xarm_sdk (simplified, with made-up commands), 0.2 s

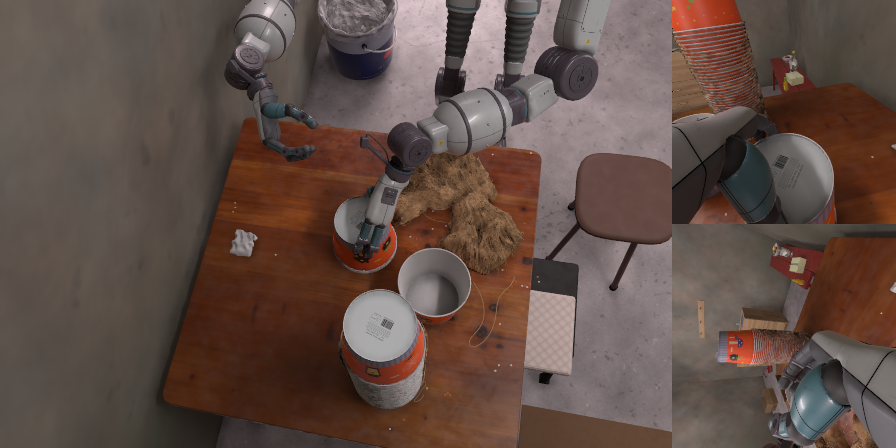R 678 -382 373, 25 96 15, 82 -12 -56, 36, tips 21 29 153, 30 86 154, 6 86 155. L 771 -250 141, 4 -41 -91, -100 -9 0, 119, tips 13 19 148, 32 -137 147, 5 -137 147. Camera 1406 -39 1619, -38 -17 -91, -20 98 -10
right.set_servo_cartesian([678.0, -382.4, 372.8, -74.5, -54.7, -27.5])
right.set_gripper_position(257)
right.move_thumb(21.3, 29.5, 153.2)
right.move_index(29.6, 85.8, 154.3)
right.move_middle(6.0, 85.9, 154.9)
left.set_servo_cartesian([770.6, -250.3, 141.0, -179.8, -24.2, -84.7])
left.set_gripper_position(850)
left.move_thumb(12.6, 18.6, 147.9)
left.move_index(31.5, -136.7, 146.9)
left.move_middle(4.8, -137.0, 147.4)

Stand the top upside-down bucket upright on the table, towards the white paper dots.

right.set_servo_cartesian([678.2, -382.5, 372.6, -74.5, -54.7, -27.5])
right.move_thumb(21.6, 29.6, 153.3)
right.move_index(29.6, 86.4, 154.7)
right.move_middle(6.0, 86.1, 154.5)
left.set_servo_cartesian([770.7, -250.3, 140.2, -179.7, -24.2, -84.8])
left.move_thumb(12.7, 14.1, 149.5)
left.move_index(31.1, -132.8, 148.2)
left.move_middle(4.7, -134.3, 148.5)
